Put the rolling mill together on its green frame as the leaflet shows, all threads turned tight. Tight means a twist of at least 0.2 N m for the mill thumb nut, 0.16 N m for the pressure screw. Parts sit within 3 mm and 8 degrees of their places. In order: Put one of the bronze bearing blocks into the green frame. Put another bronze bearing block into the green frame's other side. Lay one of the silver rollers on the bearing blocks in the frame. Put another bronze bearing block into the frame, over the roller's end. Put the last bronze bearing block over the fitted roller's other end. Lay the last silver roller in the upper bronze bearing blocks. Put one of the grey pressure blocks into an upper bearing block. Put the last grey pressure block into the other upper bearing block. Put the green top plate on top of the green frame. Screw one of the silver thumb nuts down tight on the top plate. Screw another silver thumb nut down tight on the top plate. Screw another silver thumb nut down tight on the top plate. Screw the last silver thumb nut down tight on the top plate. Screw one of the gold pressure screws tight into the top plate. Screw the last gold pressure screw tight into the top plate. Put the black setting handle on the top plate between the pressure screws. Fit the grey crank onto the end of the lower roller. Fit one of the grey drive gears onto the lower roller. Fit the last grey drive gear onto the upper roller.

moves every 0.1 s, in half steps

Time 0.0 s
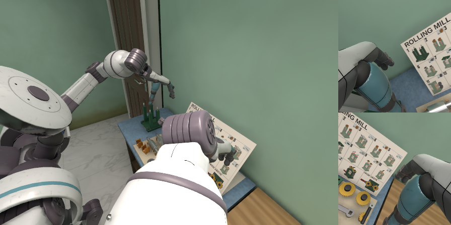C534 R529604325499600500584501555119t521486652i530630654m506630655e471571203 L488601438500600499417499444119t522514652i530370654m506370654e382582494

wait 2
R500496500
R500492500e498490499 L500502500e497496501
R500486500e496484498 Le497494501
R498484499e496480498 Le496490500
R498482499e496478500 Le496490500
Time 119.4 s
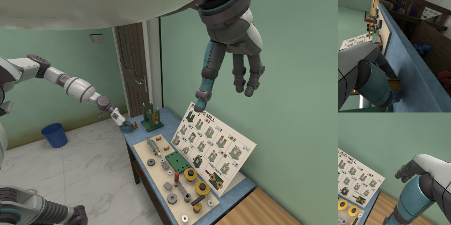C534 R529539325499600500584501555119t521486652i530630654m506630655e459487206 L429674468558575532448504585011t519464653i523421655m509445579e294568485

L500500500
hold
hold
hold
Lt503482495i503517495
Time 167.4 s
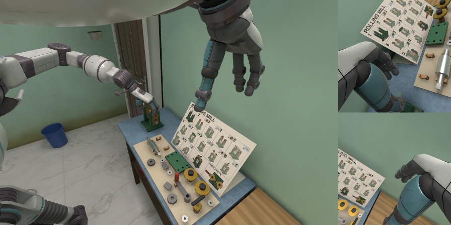C534 R529538325499600499584501555119t521486652i530630654m506630655e458487206 L466632450509599508402507517057t521483653i533407655m509407654e332553494

L518512436495460502500t500499500i500501500m500501500e553526500
L518510436495460502500t500495500e561524496
L516510435495460502500t500499500e566526494
L516512435494458504500t501490499i500505499m500504499
L516520435494460504500t500499500i500501500m500499500
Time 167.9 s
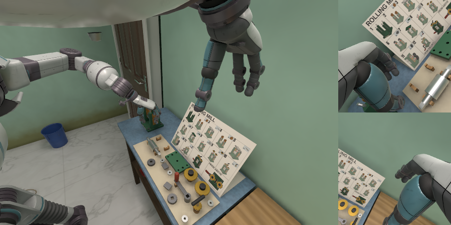C534 R529539325499600499584501555119t521486652i530630654m506630655e458487206 L470635433503600505402504482046t522476653i533410654m509410654e347560493

L518524436494460504500t500498500m500501500
L517532437494460504500i500497501m500498501e586538479
L515540441494462504500e584540474
L512544448497466503500i500499500m500499500e576542473
L507540459497474503500
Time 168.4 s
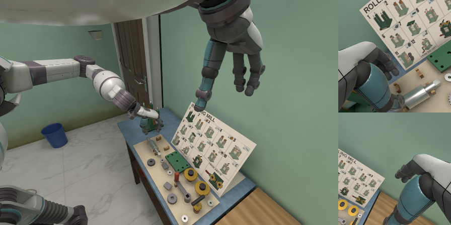C534 R529538325500600499584501555119t521486652i530630654m506630655e458487206 L473644419500600500413500452048t522476653i533408655m509408655e367570487

L504532471499482502500
L504516486499490502500
hold
hold
hold
L498520499
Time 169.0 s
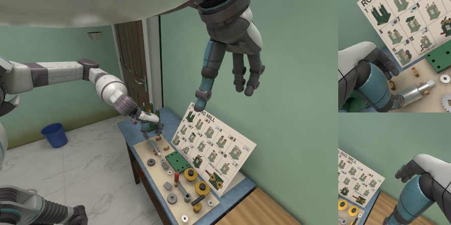C534 R529538325500600500584501555119t521486652i530630654m506630655e458487206 L474647416499600499416499446048t522476653i533408655m509408654e372574485

L498542499
L498566499501500498500e501532494
L499570502e500532491
L497570501e500532491
L498558499
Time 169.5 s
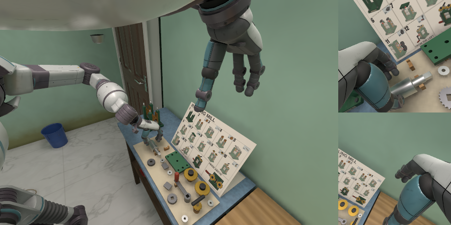C534 R529538325500600500584501555119t521486652i530630654m506630655e458487206 L474661417500600500416500446048t522476653i533408655m509408654e372581483

L497546497
L498532499
L502516501
L500508500
hold
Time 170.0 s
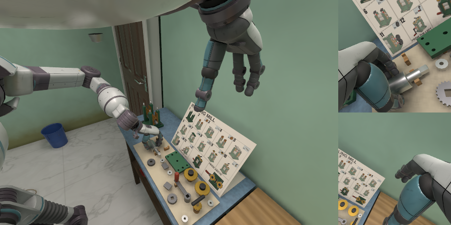C534 R529538325499600500584501555119t521486652i530630654m506630655e458487206 L473669416500600500416500446048t522476653i533408655m509408654e372585482

hold
Lt500497500i500504500m500503500
Lt500496500i500505500m500505500
Lt500496500i500505500
Lt499497500i500505500m500505500
Lt499497500i500505500m500501500
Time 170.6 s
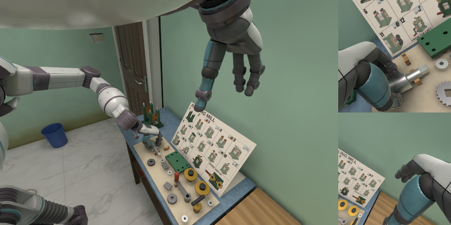C534 R529538325499600500584501555119t521486652i530630654m506630655e458487206 L473669416500600500416500446039t522472653i534413655m509413655e372585482

Lt500498500i500502500m500502500
Lt501487497i499506498m500506497
Lt502477494i499511497m500511496
Lt502474493i499513496m499513495
Lt502474493i499515496m499514496
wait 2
L500486500
L500464500
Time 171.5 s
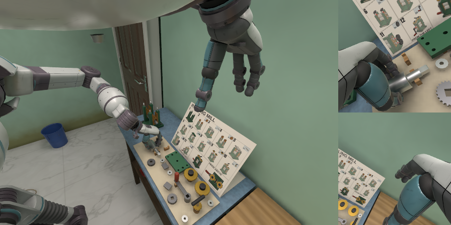C534 R529539325499600499584501555119t521486652i530630654m506630655e458487206 L473668416500600500416500446036t522471653i534415654m509415654e372585482

L502432501e502462510
L500404504e500444515
L499384513e492436518
L496380524e482436520
L495382541e468434523
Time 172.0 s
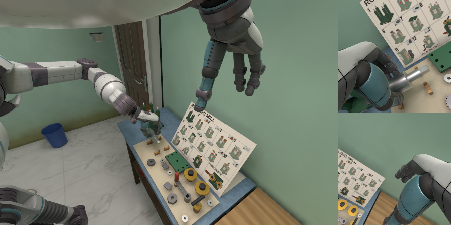C534 R529538325499600500584501555119t521486652i530630654m506630655e458487206 L473644420500600500416500446036t522471653i534415654m509415654e370573486

L494394558e456436524
L492406577e441440524
L490420592e430446524
L486434601e424454519
L486442605e423460516
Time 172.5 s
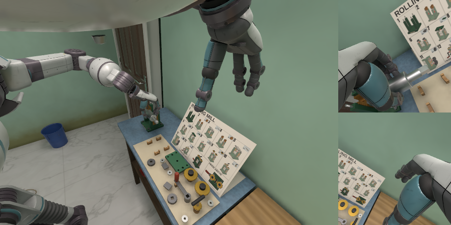C534 R529539325499600500584501555119t521486652i530630654m506630655e459487206 L470625440500600499416500446036t522471653i534415654m509415654e355560492

L487450608t503473493i498513497e424468512
L485466612e429478508
L486484614e432486505
L485500616e437492503
L486520605e449502501
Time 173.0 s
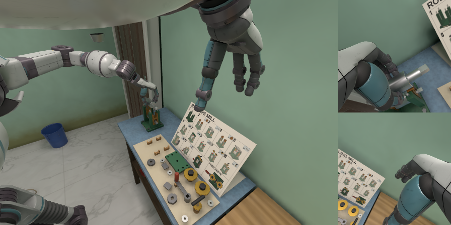C534 R529539325499600500584501555119t521486652i530630654m506630655e458487206 L467621468500600499416499446036t522470653i533415655m509415654e337555494

L487536588e463510499
L491542559e477512498
L496540529e492512499
L498528504e501512498
L500512496e503506499
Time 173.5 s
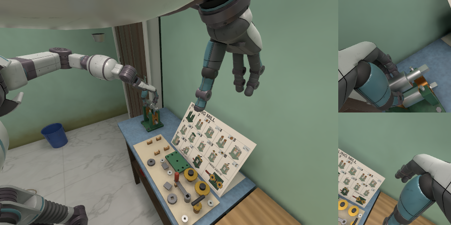C534 R529539325499600499584501555119t521486652i530630654m506630655e458487206 L465631479500600499416499446036t522470653i533414655m509415654e332558494

hold
hold
hold
hold
hold
hold
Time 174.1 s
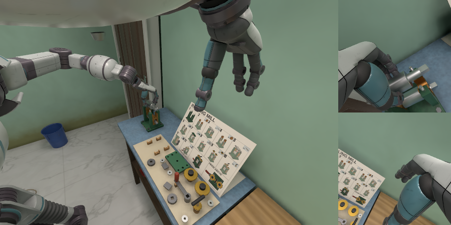C534 R529539325499600499584501555119t521486652i530630654m506630655e458487206 L466631479500600499416500446036t522470653i533414655m509415654e332558494

hold
hold
hold
L499492497
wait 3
L498504499501502503500
L498516499503502503500
L498524499
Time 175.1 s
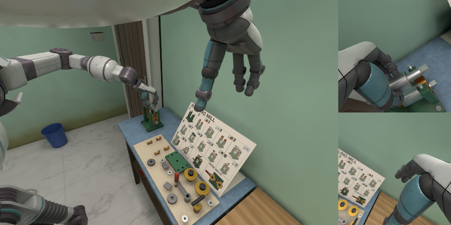C534 R529539325499600499584501555119t521486652i530630654m506630655e458487206 L465634479499600500415499447036t522470653i533414655m509415654e333559493

L499522497t501473492m500512495
L498510499
L499500497
hold
L499492497
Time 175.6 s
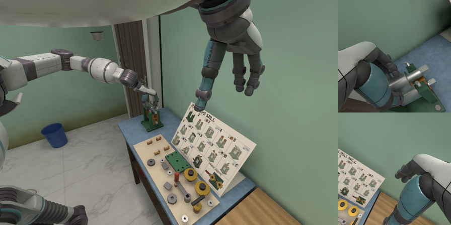C534 R529538325499600500584501555119t521486652i530630654m506630655e458487206 L465637479499600501415499447036t522470653i534415655m509414654e333561493

hold
L498496499
L500500500
L498504499
L499504497
L499504497
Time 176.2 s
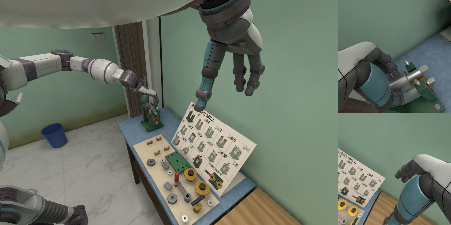C534 R529539325499600499584501555119t521486652i530630654m506630655e458487206 L465639479499600501415499447036t522470653i534415655m509414654e333561493

L501504498
L500504500
L498504499
L498504499
L498506499
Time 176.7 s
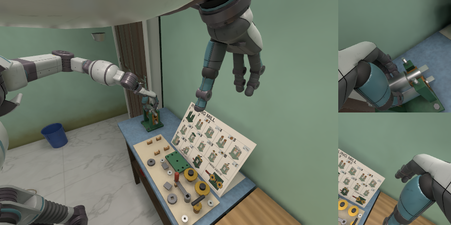C534 R529539325499600499584501555119t521486652i530630654m506630655e458487206 L465642479499600500415499447036t522470653i534415655m509414654e334563493

L500504500
L498504499e502498501
L498504499e502498501
L498506499e502500501
L499504497e501502498
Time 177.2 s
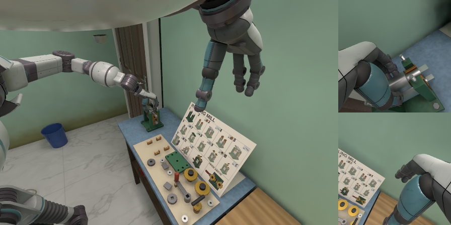C534 R529539325499600499584501555119t521486652i530630654m506630655e458487206 L465645479499600500415499447036t522470653i534414655m509414654e334563493

L499504497e501502498
L498502499e501502498
L498508499e502504501
L499506497e502504501
L499504497e502502501
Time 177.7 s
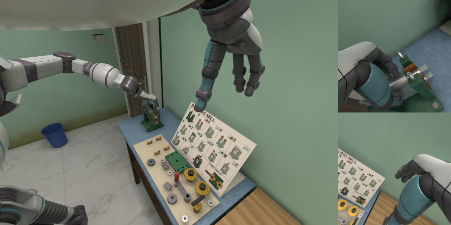C534 R529539325499600499584501555119t521486652i530630654m506630655e459487206 L465648479499600500415499447036t522470653i534414655m509414654e335565493

L499500497
hold
hold
hold
hold
L500494500
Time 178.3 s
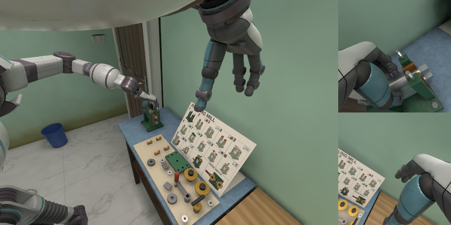C534 R529539325499600499584501555119t521486652i530630654m506630655e459487206 L465648479499600500415499447036t522470653i534414655m509414654e335565493

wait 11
L498500499t502479494i499512497m499511496
Lt501492498i500504499m500504499
Lt500501500i500499500m500499500
hold
Li500499500m500499500
Lt500501500
Lt500502500i500498500m500498500
Lt500506500i499494500m500494500
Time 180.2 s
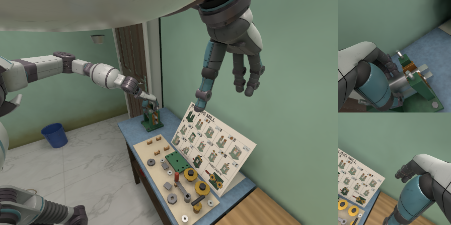C534 R529539325499600500584501555119t521486652i530630654m506630655e459487206 L465648479499600501415499447041t522473653i534411655m510411655e335565493

Lt499506500i499492499m500492499
Li500495499m500495499
L502498501i500499500m500499500
hold
L500496500
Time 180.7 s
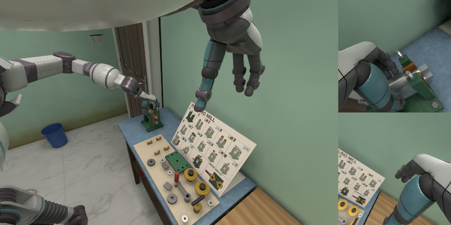C534 R529539325499600500584501555119t521486652i530630654m506630655e459487206 L465648479499600501415499447053t521478653i533405655m510405654e335565493

L498478499
L500452500
L499424502
L501410498e489464504
L505416474500506500500e503466503
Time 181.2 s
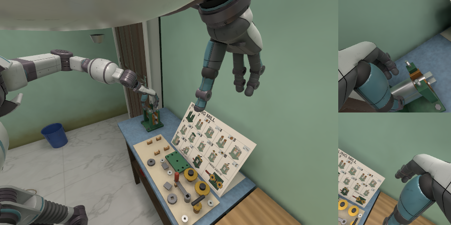C534 R529538325499600500584501555119t521486652i530630654m506630655e459487206 L465635479499600501415500447053t521478653i533406655m510406655e333560493

L515436441499514502500e521474503
L523468409500520504500e539490500
L528484392501524503500e554498498
L529498381499526502500e561502496
L527502381499526502500e565506496
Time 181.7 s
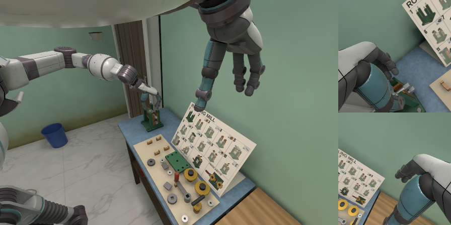C534 R529539325499600499584501555119t521486652i530630654m506630655e459487206 L470627457498600501408498462053t521478653i533406655m510406655e342557493

L530500380499528502500e571504492
L529502381498528504500e575506490
L529506381498530504500e576506486
L529510381498532504500e580508483
L529510381499534502500e581508479
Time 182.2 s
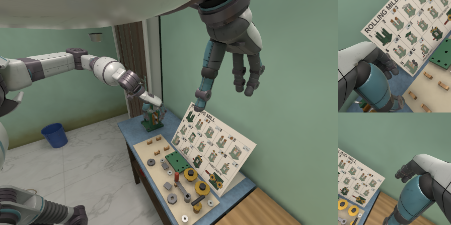C534 R529538325500600499584501555119t521486652i530630654m506630655e458487206 L477628428495600502401496486053t521478653i533406655m510406655e361559491

L529514381499536502500e583510476
L527516381498538504500e585510472
L529518381498538504500e586510469
L528520383498538504500e588512465
L528518383499540502500e588510460
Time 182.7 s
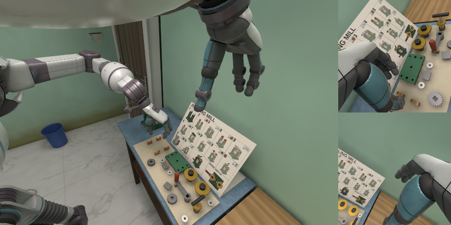C534 R529538325500600499584501555119t521486652i530630654m506630655e458487206 L485632398493600504402493518053t521478653i533406655m510406655e383561483

L528518383498540504500e588510454
L528522383498540504500e587510447
L527532385498538504500e586518444
L526542389499536502500e582524440
L523552399499532502500e573532440
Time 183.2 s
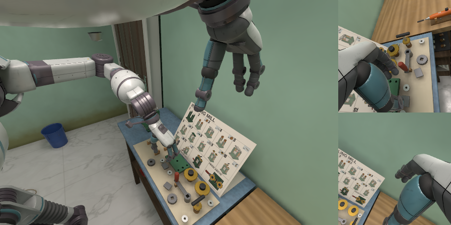C534 R529539325499600499584501555119t521486652i530630654m506630655e459487206 L491639369491599506414489550053t521478653i533406655m510406655e405565470

L522554411497528501500e560532444
L514552434497520501500
L509540456498514499500
L505520478
hold
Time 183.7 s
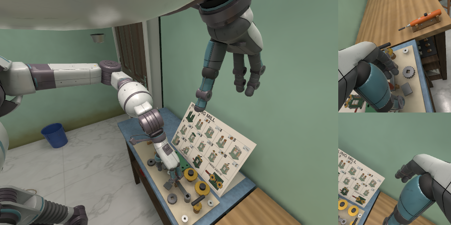C534 R529538325500600499584501555119t521486652i530630654m506630655e458487206 L495650354492599507423489563053t521478653i533406655m510406655e416571459

L499502502500500500500
hold
L500500500
L500506500t500497500i500503500m500503500
L500516500t500495500i500505500m500505500
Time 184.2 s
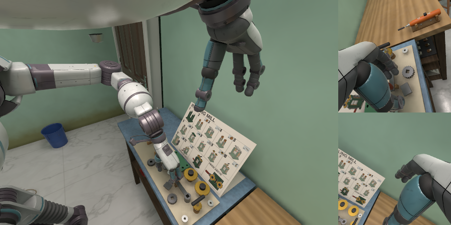C534 R529538325499600500584501555119t521486652i530630654m506630655e458487206 L495650354492599507424489564052t521478653i533406655m510406655e416571459

L502526501i500505500m500505500
L502532501t500496500i500504500m500504500
L502534501t500496499m499502499
L500536500t500501500m500501500
L502538501t500501500e500518496
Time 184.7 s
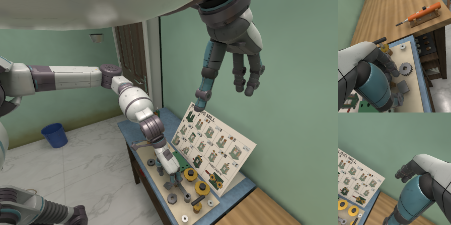C534 R529538325499600500584501555119t521486652i530630654m506630655e458487206 L495658354491599507423489563040t522472652i533412655m509412654e416576458

L500542500t500495499i500504499m500503499e498522495
L500542500t500500501i501500500m500501500e498522495
L501534498t500499500i500501500e498520495
L499524502t500502501i500498501e496514500
L493514506i500499500m500499500e490508507
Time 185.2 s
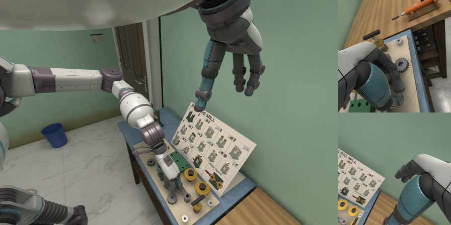C534 R529538325499600500584501555119t521486652i530630654m506630655e458487206 L496667354492599507424489564038t521472653i533413655m509413654e416581457

L485508513e485502513
L479508517m500499501e482502516
L480508515e485502515
L486508511i500504500e490502509
Li500505500e497500503
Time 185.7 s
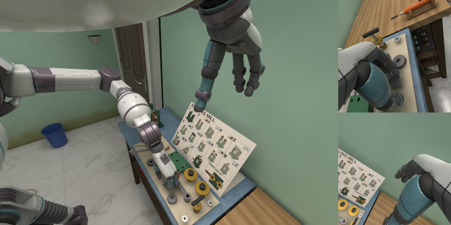C534 R529539325499600500584501555119t521486652i530630654m506630655e459487206 L493667356493600506423491564042t521472653i534408655m509412654e412581460

Li499507499
Li499508499
L498506504i499509499
L498490504
L498468504i499509498
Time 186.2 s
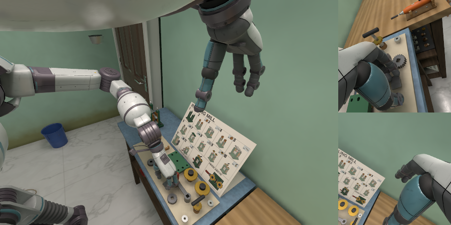C534 R529539325499600500584501555119t521486652i530630654m506630655e459487206 L492666357492599506423490563039t521472653i534413655m509413654e412581460

L501450503500510500500
L500448500500522500500i500498500e509452509
L498464499499532502500i500495501e512456503
L498482499499538502500e512470499
L501492498497540501500
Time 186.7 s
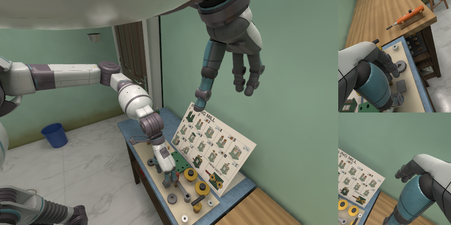C534 R529538325500600500584501555119t521486652i530630654m506630655e458487206 L492657357494600508437490577039t521472653i533414654m509412655e414572461

L501494498497542501500i500499500
L501492498497540501500
L500492500499540502500
L498494499499540502500
L501492498500542500500
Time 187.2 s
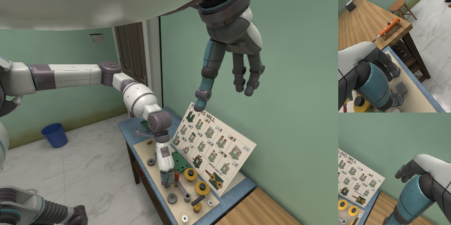C534 R529538325500600500584501555119t521486652i530630654m506630655e458487206 L492655357496600508468491594040t521472653i533413654m509412655e416572459

L501494498498540499500
L501494498499540502500
L498494499499540502500e518506480
L500494500499542502500
L501494498500540500500
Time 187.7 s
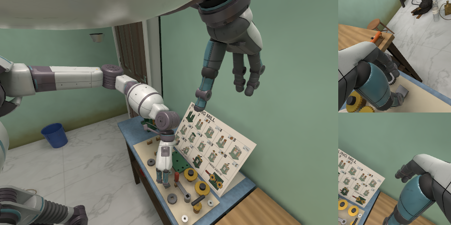C534 R529538325500600500584501555119t521486652i530630654m506630655e458487206 L492653356499600507503493600040t521472653i533413654m509412655e419575455

L499494497500540500500
L500494500500540500500
L501492498499540502500e526500472
L501494498499540502500e526496470
L501492498499540502500
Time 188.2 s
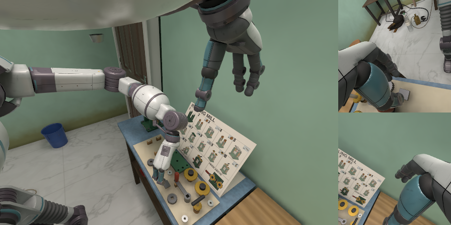C534 R529538325499600499584501555119t521486652i530630654m506630655e459487206 L492651356502600506537494593040t521472653i533413654m509412655e425576449

L501494498500538500500
L500494500500536500500
L498496499502528501500
L500496500502520501500
L501498498502510501500
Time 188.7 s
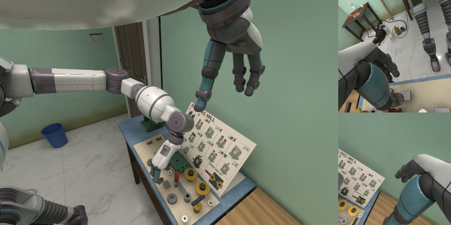C534 R529538325500600499584501555119t521486652i530630654m506630655e458487206 L492650356503600504561495579040t521472653i533413654m509412655e429576443

L500500500500504500500
hold
hold
hold
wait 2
L502502501
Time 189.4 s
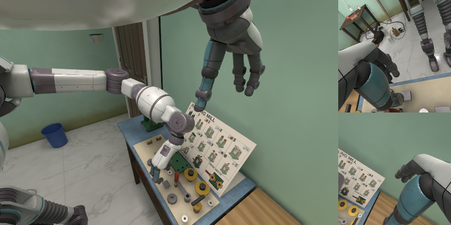C534 R529538325499600500584501555119t521486652i530630654m506630655e458487206 L492650356504600504563495578040t521472653i533413654m509412655e429576443

hold
hold
hold
L501500507497492501500e493496510
L503500517495484502500
L507500529492474503500
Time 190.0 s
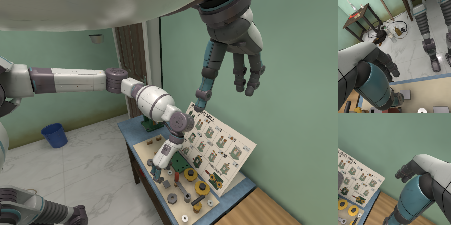C534 R529538325499600500584501555119t521486652i530630654m506630655e458487206 L493650357503600503559496581040t521472653i533413654m509412655e428576444

L507502534492468503500
L510502537490464502500
L510500537488462501500
L508502536488462503500e456514544
L506502536489464504500e455510541
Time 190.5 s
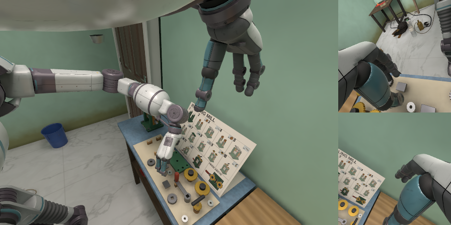C534 R529539325499600500584501555119t521486652i530630654m506630655e459488206 L495650365500600495531505595040t521472653i533413654m509412655e418580454

L508500536489464504500e456510539
L508500536490464502500e452514538
L506502536490466502500e453514536
L506502531490470502500e457512531
L505502524491476500500
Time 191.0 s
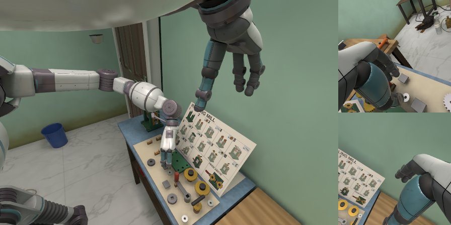C534 R529538325499600500584501555119t521486652i530630654m506630655e458488206 L496650374500599487502513599040t521472653i533413654m509412655e407583463

L504502515496482500500
L503498508
hold
L500500500498500499500
hold
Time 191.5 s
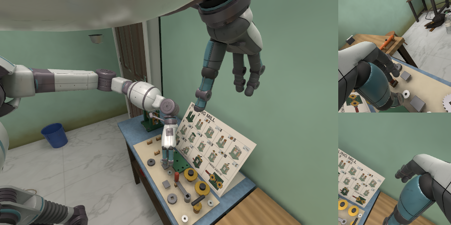C534 R529538325499600500584501555119t521486652i530630654m506630655e459487206 L497650376501599485494515599040t521472653i533413654m509412655e404584465

hold
L500524500
L500546500
L500564500e502530486
L504560502e504524486
